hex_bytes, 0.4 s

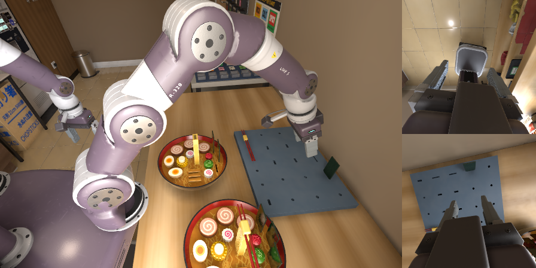R 300 424 417, 39 92 4, 9 0 -100, 56. L -444 500 545, 0 100 0, 99 0 -10, 94. Base. Camera 594, -2 67 75, 100 3 0

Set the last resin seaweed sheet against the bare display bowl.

B2E8ABA9880A75B7FC672800800800800800800000800800800
